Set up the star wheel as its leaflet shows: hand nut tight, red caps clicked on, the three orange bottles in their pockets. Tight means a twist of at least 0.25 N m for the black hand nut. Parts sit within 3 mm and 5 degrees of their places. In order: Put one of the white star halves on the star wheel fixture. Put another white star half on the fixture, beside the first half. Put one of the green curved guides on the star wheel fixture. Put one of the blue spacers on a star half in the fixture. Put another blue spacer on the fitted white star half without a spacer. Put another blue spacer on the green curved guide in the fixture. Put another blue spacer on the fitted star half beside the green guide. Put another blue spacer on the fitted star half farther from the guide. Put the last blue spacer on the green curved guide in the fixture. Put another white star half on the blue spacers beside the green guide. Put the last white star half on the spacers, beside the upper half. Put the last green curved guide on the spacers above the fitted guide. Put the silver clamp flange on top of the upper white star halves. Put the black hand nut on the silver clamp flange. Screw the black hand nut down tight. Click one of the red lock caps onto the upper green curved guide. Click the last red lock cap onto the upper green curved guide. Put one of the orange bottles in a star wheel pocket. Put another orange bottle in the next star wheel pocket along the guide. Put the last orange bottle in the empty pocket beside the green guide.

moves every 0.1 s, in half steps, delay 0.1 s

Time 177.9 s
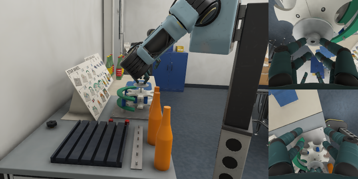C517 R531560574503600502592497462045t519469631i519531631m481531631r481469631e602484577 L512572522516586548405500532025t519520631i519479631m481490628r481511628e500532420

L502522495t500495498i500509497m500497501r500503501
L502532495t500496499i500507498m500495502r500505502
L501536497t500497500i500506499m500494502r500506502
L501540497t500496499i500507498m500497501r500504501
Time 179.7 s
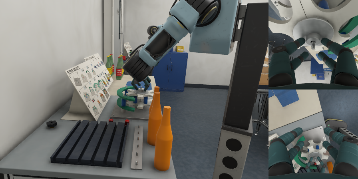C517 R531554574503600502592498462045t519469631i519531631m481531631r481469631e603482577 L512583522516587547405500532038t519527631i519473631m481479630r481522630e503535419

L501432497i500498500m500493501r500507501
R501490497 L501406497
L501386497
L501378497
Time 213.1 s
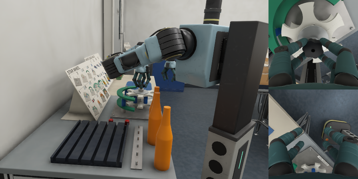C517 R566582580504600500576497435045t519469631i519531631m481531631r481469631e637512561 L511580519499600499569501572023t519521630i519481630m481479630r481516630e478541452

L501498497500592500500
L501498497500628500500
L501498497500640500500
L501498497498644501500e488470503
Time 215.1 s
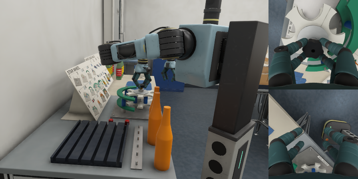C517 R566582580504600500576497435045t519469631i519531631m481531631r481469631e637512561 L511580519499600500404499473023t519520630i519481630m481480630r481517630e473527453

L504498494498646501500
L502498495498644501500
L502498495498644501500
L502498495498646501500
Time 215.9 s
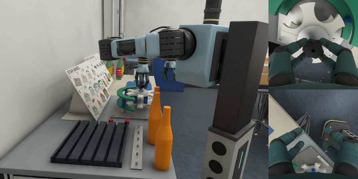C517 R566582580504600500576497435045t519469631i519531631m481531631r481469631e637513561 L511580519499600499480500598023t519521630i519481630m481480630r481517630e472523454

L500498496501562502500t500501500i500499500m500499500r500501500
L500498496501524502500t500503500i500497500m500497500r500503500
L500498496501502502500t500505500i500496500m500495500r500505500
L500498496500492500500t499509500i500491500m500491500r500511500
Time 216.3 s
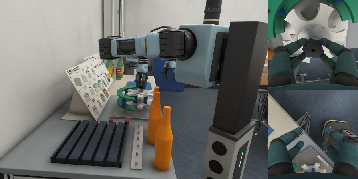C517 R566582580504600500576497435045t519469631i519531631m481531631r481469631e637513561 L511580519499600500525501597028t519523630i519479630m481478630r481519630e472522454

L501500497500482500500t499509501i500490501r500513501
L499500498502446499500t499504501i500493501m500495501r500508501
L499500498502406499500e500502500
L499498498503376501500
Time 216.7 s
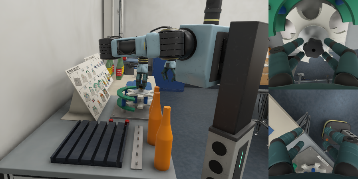C517 R566582580504600500576497435045t519469631i519531631m481531631r481469631e637513561 L512580519498600499515501599045t519532631i519470631m481470630r481530631e472523454

L501498497503362501500
L501498497503358501500
L500500496502356499500
L498500496502356499500
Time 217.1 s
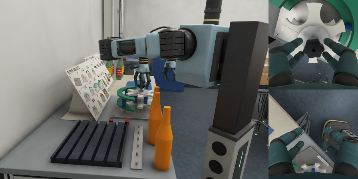C517 R566582580504600500576497435045t519469631i519531631m481531631r481469631e637513561 L511580519498600500445499584045t518530631i519469631m481470631r481531631e472524454

L498500496502356499500e503510501
L499500498502356499500
L501500497502356499500
L501498497502354499500
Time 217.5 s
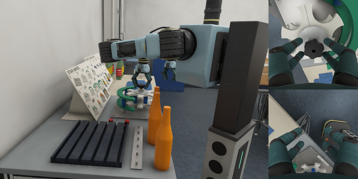C517 R566582580504600500576497435045t519469631i519531631m481531631r481469631e637513561 L511580519498600500402498518045t518530631i519469631m481470631r481531631e472526453

L501498497502354499500
L498500496502356499500e503508501
L498500496502356499500
L498498496503356501500
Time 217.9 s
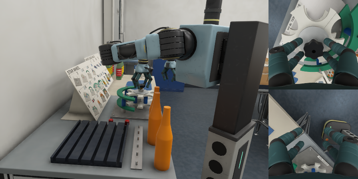C517 R566582580504600500576497435045t519469631i519531631m481531631r481469631e637513561 L512580519499600500420499440045t518530631i519469631m481470631r481531631e473528453

L501498497503356501500
L501500497502356499500
L501500497502356499500
L498500496502356499500
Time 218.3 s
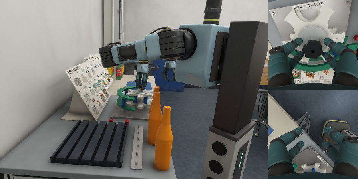C517 R566582580504600500576497435045t519469631i519531631m481531631r481469631e637513561 L511580519498600500489499401045t518530631i519469631m481470631r481531631e474530453

L498498496503356501500e507518501
L501498497503356501500
L501498497503356501500
L501500497503356501500e506518499
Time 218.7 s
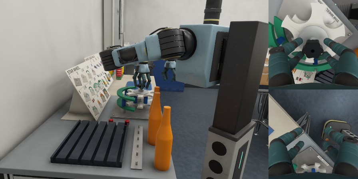C517 R566582580504600500576497435045t519469631i519531631m481531631r481469631e637512561 L511580519498600499565500424045t518530631i519469631m481470631r481531631e474534453

L500500496502356499500
L498500496503356501500
L499500498503356501500t500494500i500506500m500506500r500494500
L501500497503356501500t500488500i500512500m500512500r500488500e511522499
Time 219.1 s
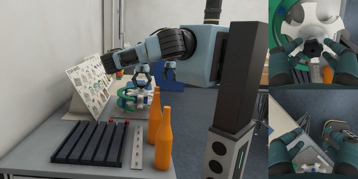C517 R566582580504600500576497435045t519469631i519531631m481531631r481469631e637513561 L511580519499600499600501495045t518530631i519469631m481470631r481531631e476537453

L501500497502362499500t500488500i500512500m500512500r500488500
L500498496502396499500t500489500i500512500m500512500r500488500
L498498496500438500500t500491497i500512496m500515495r500488496
L500500496501476502500t500481491i500526487m500529486r500476488
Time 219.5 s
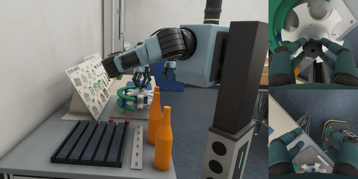C517 R566582580504600500576497435045t519469631i519531631m481531631r481469631e637512561 L511580519499600500576501565028t518523632i519478632m481477632r481520631e477541452

L499500498501498502500t500472485i500537477m500539476r500467479
Lt500473486i500535479m500537478r500468481
L499498498500504500500i500534480r500470482
Lt499475488
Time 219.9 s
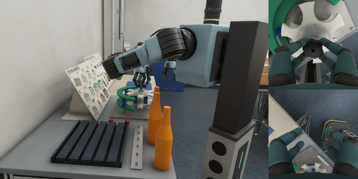C517 R566582580504600500576497435045t519469631i519531631m481531631r481469631e637512561 L511581519498600500569501572024t519522630i519481630m481480631r481516629e478542452

L499496498
hold
hold
L499496498500546500500
L499496498500592500500
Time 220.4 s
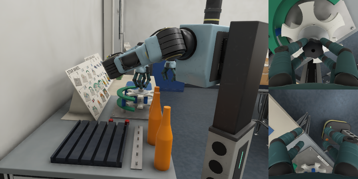C517 R566582580504600500576497435045t519469631i519531631m481531631r481469631e637512561 L511581519498600499570502572024t519522630i519481630m481480631r481516629e478542453

L499496498500628500500e487472501
L499496498499642498500
L499496498499646498500
L502496499499646498500
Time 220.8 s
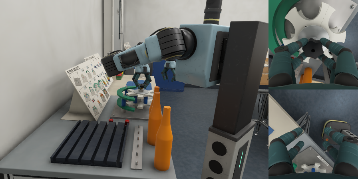C517 R566582580504600500576497435045t519469631i519531631m481531631r481469631e637512561 L511581519498600499598502522024t519521630i519481630m481480631r481516629e476538453

L502496499499646498500
L502496499499646498500e494476505
L504496498497646499500r501471484
L504496498498646501500
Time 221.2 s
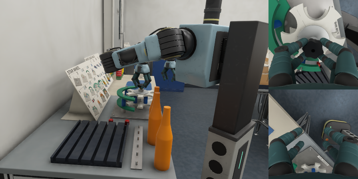C517 R566582580504600500576497435045t519469631i519531631m481531631r481469631e637512561 L511581519499600500582501443024t519521630i519481630m481480631r481516629e475535453

L504496498497646499500
L505496497497646499500e495478504
L505498497497646499500
L505496496497646499500
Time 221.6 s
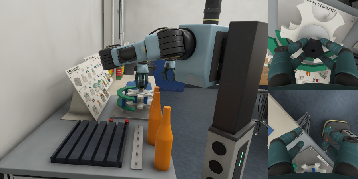C517 R566582580504600500576497435045t519469631i519531631m481531631r481469631e637512561 L511581519498600500514500401024t519521630i519481630m481480631r481516630e474532453

L505496496498646501500
L505496496498644501500
L506498493498644501500e498480505
L504498494496646502500
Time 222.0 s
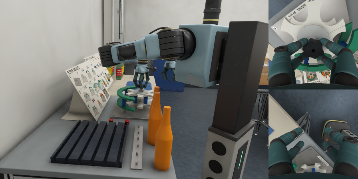C517 R566582580504600500576497435045t519469631i519531631m481531631r481469631e637512561 L511581519498600500437499422024t519522630i519481630m481480631r481516630e473529453

L504496494496646502500
L504498494496646502500i501533481m501535479r501470483
L503498492498646501500
L501496493498646501500
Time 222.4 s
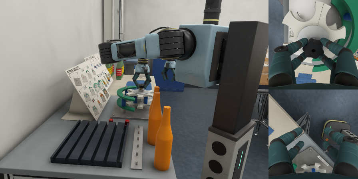C517 R566582580504600500576497435045t519469631i519531631m481531631r481469631e637513561 L511581519498600500400498493024t519522630i519481630m481480630r481516630e473526453

L501496493498646501500e499484503
L501498493496646502500
L499498494498644501500i501533481m501535479r501470483
L499496494498644501500i501533481m501535479r501470483
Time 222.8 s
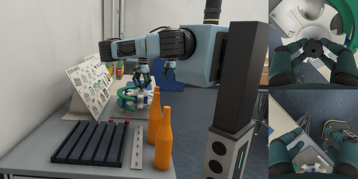C517 R566582580504600500576497435045t519469631i519531631m481531631r481469631e637512561 L511581519499600500427499568024t519522630i519481630m481481630r481516630e472525453

L499496494498644501500i501533481m501535479r501471483
L500498496498640501500t499480492i501526487m501528486r501477488e499484503
L498498496500604500500t500493498i500509497m500510497r500492497
L498496496501562502500t500501500i500499500m500499500r500501500
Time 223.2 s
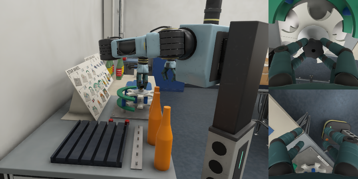C517 R566582580504600500576497435045t519469631i519531631m481531631r481469631e637512561 L512581519499600499499501600025t519522630i519481630m481481630r481516630e472523454

L498496496501524502500t500503500i500497500m500497500r500503500
L499498498501502502500t500505500i500496500m500496500r500504500
L499498498500492500500t499508500i500491500m500491500r500511500
L501500497500482500500i500489501m500491500r500513501
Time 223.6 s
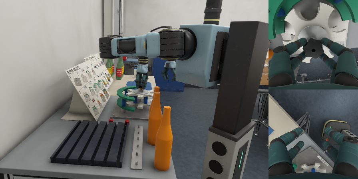C517 R566582580504600500576497435045t519469631i519531631m481531631r481469631e637513561 L511581519498600500525501597031t519525630i519478630m481477631r481520630e472522454

L500500496502446499500t499503501i500493501m500494500r500510501
L500500496502406499500r500504501
L500498496502374499500
L499498498502362499500
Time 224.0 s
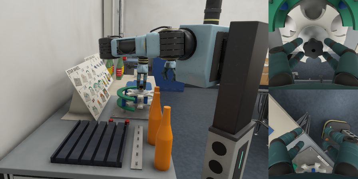C517 R566582580504600500576497435045t519469631i519531631m481531631r481469631e637513561 L511581519499600500500500600046t518531631i519469631m481470631r481531631e472523453

L499498498501358502500
L501500497501356502500e503508503
L501500497501356502500
L501498497502356499500
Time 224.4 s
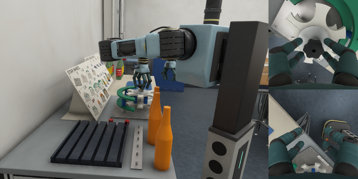C517 R566582580504600500576497435045t519469631i519531631m481531631r481469631e637513561 L511581519498600500429499570045t518531631i519469631m481470631r481531631e472525454

L499498498502356499500
L498500496502356499500e502510499
L498500496503356501500
L498500496503356501500
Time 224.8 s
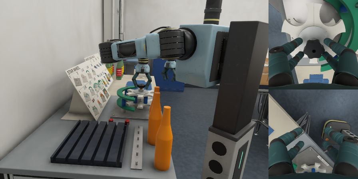C517 R566582580504600500576497435045t519469631i519531631m481531631r481469631e637512561 L511581519499600499400499497045t518531631i519469631m481470631r481531631e473527453

L501498497503356501500
L501500497502356499500
L501498497502356499500e505516502
L498500496502356499500
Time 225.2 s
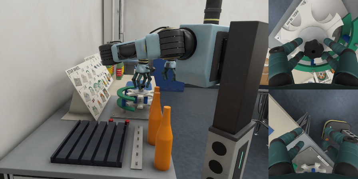C517 R566582580504600500576497435045t519469631i519531631m481531631r481469631e637512561 L511581519498600499434498425045t518531631i519469631m481469631r481531631e473529453

L498500496503356501500
L501498497503356501500e504514498
L501500497503356501500
L501498497503356501500
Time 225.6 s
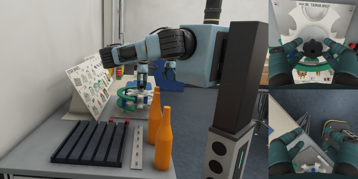C517 R566582580504600500576497435045t519469631i519531631m481531631r481469631e637512561 L511581519498600499510499400045t518531631i519469631m481469631r481531631e474532453

L501500497503356501500
L500500496502356499500e505520497
L498498496503356501500
L498498496503356501500
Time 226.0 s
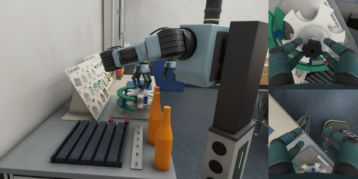C517 R566582580504600500576497435045t519469631i519531631m481531631r481469631e637512561 L511581519498600499579501439045t518531631i519469631m481469631r481531631e475535453

L499498498503356501500
L501500497503356501500t500494500i500506500m500506500r500494500e508520498
L501500497503356501500t500488500i500512500m500512500r500488500
L501500497503362501500t500488500i500512500r500488500
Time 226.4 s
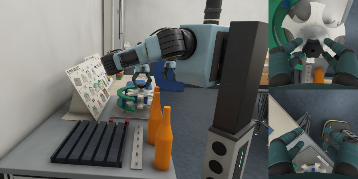C517 R566582580504600500576497435045t519469631i519531631m481531631r481469631e637512561 L511581519499600499599501516044t518530631i519470631m481470631r481530631e476538453

L501500497503396501500t500489500i500512500m500512500r500488500
L500500496500438500500t500495498i500507498m500507498r500494498
L500500496500476500500t500486493i500522490m500522491r500479490
L500500496500498500500t500477488i500535480m500534481r500466481
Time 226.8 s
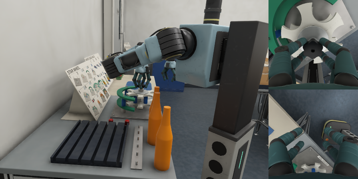C517 R566582580504600500576497435045t519469631i519531631m481531631r481469631e637512561 L511580519499600500570501571027t519521632i519478632m481478632r481521632e478541452

Lt500475487i500537478m500536479r500464478
Lt499477490i500535481m500534482r500465481
Lt499483493i500527487m500526488r500474487
Lt499484494r500474488
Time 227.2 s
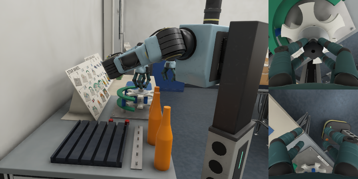C517 R566582580504600500576497435045t519469631i519531631m481531631r481469631e637512561 L511581519499600499569501572020t520517629i519481630m481482630r481518630e478542452

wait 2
L501496497500546500500
L501496497500592500500e490478502
L501498497500630500500
L503496497499644498500t498481492i500531484m500529485r500470485
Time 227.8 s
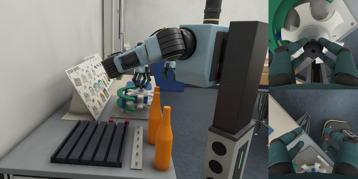C517 R566582580504600500576497435045t519469631i519531631m481531631r481469631e637512561 L511581519498600499582502557021t520518629i519481630m481482630r481519630e477540452

L503498497497646499500t498478490i500534481m500533482r500467481
L503498497497648499500t498476488i500537478m500536479r500464478
L503496497498648501500e489472501
L503496497500648500500r500464479
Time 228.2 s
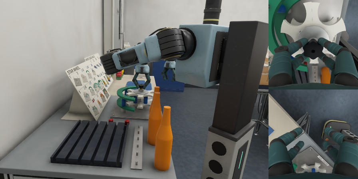C517 R566582580504600500576497435045t519469631i519531631m481531631r481469631e637512561 L511581519498600499598501479020t520517629i519481630m481482630r481518630e475537453

L503496497497648499500t499477489
L503496497497648499500
L503496497497648499500
L503496497497648499500
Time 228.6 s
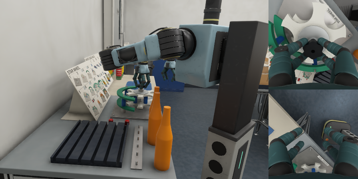C517 R566582580504600500576497435045t519469631i519531631m481531631r481469631e637512561 L511581519498600500550501414020t520517629i519481630m481482630r481518630e474533453

L503496497498648501500e495476504
L503496497498646501500
L503498497498646501500
L503498497496648502500
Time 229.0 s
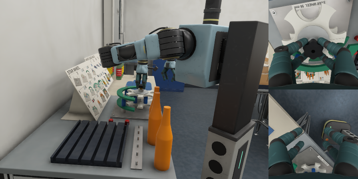C517 R566582580504600500576497435045t519469631i519531631m481531631r481469631e637512561 L511581519499600500470500405019t520517629i519481630m481482630r481518630e473530453

L503498497496648502500
L502496495498648501500
L502496495498648501500
L502498495498648501500e500484504
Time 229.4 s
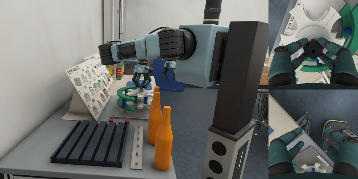C517 R566582580504600500576497435045t519469631i519531631m481531631r481469631e637512561 L511581519499600500409499458019t520517629i519481630m481482630r481518630e473528453

L502498495498648501500
L502498495498648501500
L502498495498648501500
L502498495498648501500
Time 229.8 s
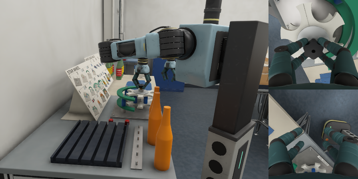C517 R566582580504600500576497435045t519469631i519531631m481531631r481469631e637512561 L511581519499600500408499539019t521517629i519481630m481482630r481518630e472525453

L502498495498646501500e500486504
L500498496499646503500
L500498496499648503500
L501498497498642501500i500536479m500534480
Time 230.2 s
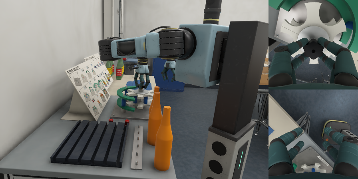C517 R566582580504600500576497435045t519469631i519531631m481531631r481469631e637512561 L511581519499600500467500594019t521517629i519481630m481483630r481518630e472524453

L501498497500606500500t498485494i500527487m500525488r500474487
L501496497500564500500t498500500i500506498m500504498r500495498
L501496497501524502500t498512502i500490501m500489501r500511501
L501498497501502502500t498514502i500488501m500486501r500513501
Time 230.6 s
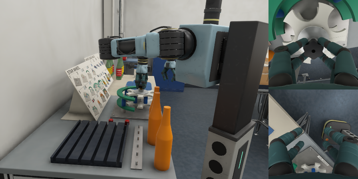C517 R566582580504600500576497435045t519469631i519531631m481531631r481469631e637512561 L511581519499600499531501595021t521518629i519481630m481482630r481519630e472523454

L503498497500492500500t499514501i500487500m500486501r500513500
L501498497500482500500t499509500i500489500m500490501r500509500
L498500496500446500500t500502500i500497500m500497500r500503500e500498500
L498500496502408499500t500498500i500501500m500501500r500499500
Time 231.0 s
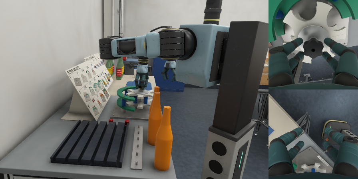C517 R566582580504600500576497435045t519469631i519531631m481531631r481469631e637512561 L512581519499600499530501595048t519532631i519468631m481469631r481531631e472523454

L498500496503378501500
L501498497503364501500
L501498497503360501500e503510503
L501498497502358499500
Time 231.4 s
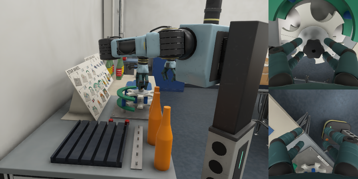C517 R566582580504600500576497435045t519469631i519531631m481531631r481469631e637512561 L511581519498600500472500596046t519531631i519469631m481469631r481531631e472523453

L499500498502358499500
L499500498502358499500e503510503
L498500496502360499500
L500500496502360499500
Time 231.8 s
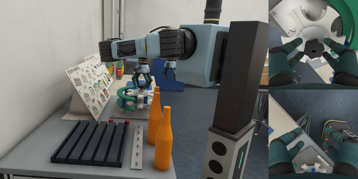C517 R566582580504600500576497435045t519469631i519531631m481531631r481469631e637512561 L511581519498600500412499547045t519531631i519469631m481469631r481531631e472525453

L500498496502360499500
L501498497502358499500e503508503
L499498498502358499500
L499500498500358500500
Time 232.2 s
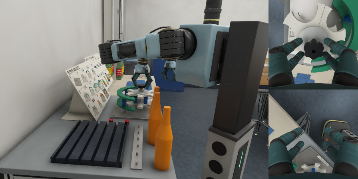C517 R566582580504600500576497435045t519469631i519531631m481531631r481469631e637512561 L511581519499600500405499470045t519531631i519469631m481469631r481531631e473527453

L498500496500358500500
L501500497503358501500t500494500i500506500m500506500r500494500
L501498497503358501500t500488500i500512500m500512500r500488500
L500500496503366501500t500488500i500512500m500512500e504516498
